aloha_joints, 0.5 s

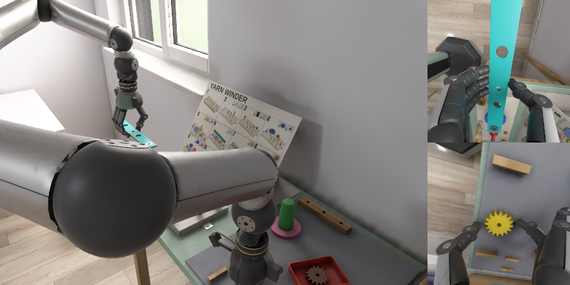R joints 101 62 -124 96 -65 3 99, 494 -424 823, 0 1 -100, 91 41 0, 63, tips 0 -41 145, 23 100 131, 0 40 146, -23 100 131. L joints 114 47 -125 108 -71 13 -26, 494 284 916, -5 0 -100, 99 11 -5, 30, tips 0 24 145, 23 -23 146, 0 -23 146, -23 -23 146. Torso joints 717. Base. Camera 215 -770 1422, 45 76 -47, 86 -51 -1
[1.988, 0.819, -2.178, 1.881, -1.234, 0.222, -0.453, 0.24, 0.000, 0.024, 0.145, 0.023, -0.023, 0.146, 0.000, -0.023, 0.146, -0.023, -0.023, 0.146, 1.764, 1.090, -2.159, 1.682, -1.139, 0.045, 1.720, 0.50, 0.000, -0.041, 0.145, 0.023, 0.100, 0.131, 0.000, 0.040, 0.146, -0.023, 0.100, 0.131, 0.717, 0.000, 0.000, 0.000]

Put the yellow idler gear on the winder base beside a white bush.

[1.989, 0.818, -2.177, 1.881, -1.234, 0.223, -0.454, 0.12, 0.000, 0.001, 0.137, 0.023, -0.009, 0.141, 0.000, -0.009, 0.141, -0.023, -0.009, 0.141, 1.763, 1.089, -2.161, 1.680, -1.140, 0.046, 1.719, 0.33, 0.000, -0.029, 0.145, 0.023, 0.103, 0.129, 0.000, 0.028, 0.146, -0.023, 0.103, 0.129, 0.716, 0.000, 0.000, 0.000]
